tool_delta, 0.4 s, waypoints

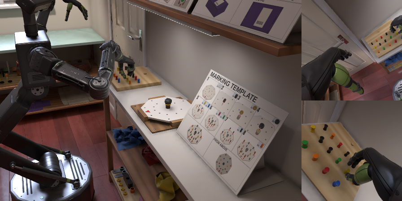R -138 623 1680, 6 100 5, 72 -8 68, 22, tips 15 29 125, 24 65 125, 6 65 125, -10 40 66, -22 39 59. L -446 342 1886, 0 100 0, -92 0 -38, 96, tips 15 12 123, 21 -106 124, 4 -106 125, -13 -107 122, -28 -104 102. Base. Camera 685, 0 42 91, 100 0 0

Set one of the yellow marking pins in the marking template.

R498500512500500500489t500505500i500495500m500495500r500500500l500500500 L500500500500500500500 B500500500
